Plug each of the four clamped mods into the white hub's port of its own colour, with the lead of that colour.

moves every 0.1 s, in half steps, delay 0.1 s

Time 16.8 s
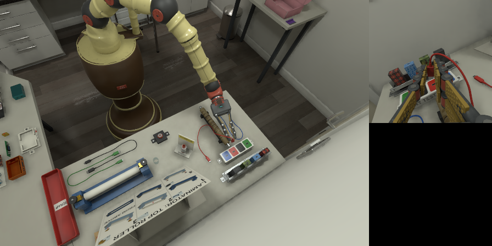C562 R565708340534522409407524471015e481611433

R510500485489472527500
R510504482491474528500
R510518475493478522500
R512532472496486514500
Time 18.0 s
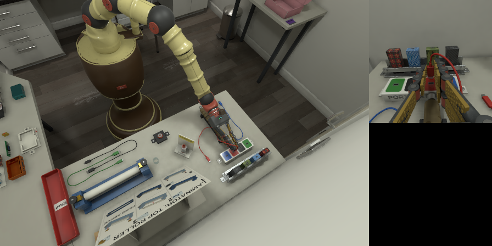C562 R570718333549524416414500449015e479619425

R495512504
R496508502
R499506502
R497506501
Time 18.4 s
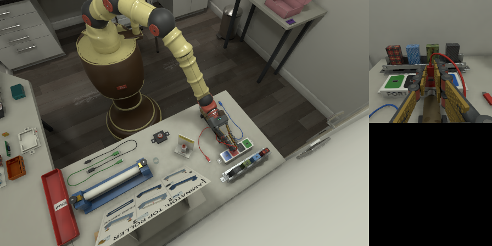C562 R569721333550523417414500448015e480621425

R497506501
R496506502502498501500
R496510502505498503500
R496514502508500506500
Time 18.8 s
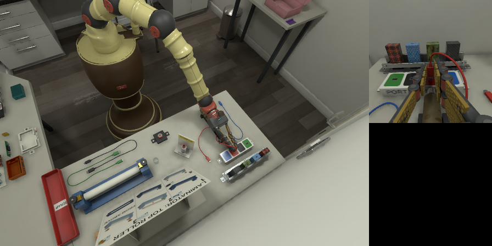C562 R569723333551524417415500448015e480622424

R496518502510500507500
R495522504510500507500
R495522504
R494520506
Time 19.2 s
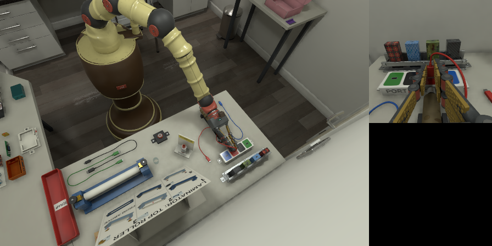C562 R570723333550528418414500448015e480621424

R495508504
R495492504
R495490504
R495490504502500501500
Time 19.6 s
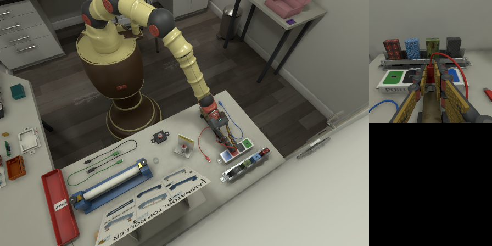C562 R570724333549530418415499448015e479620424

hold
hold
hold
R495494504
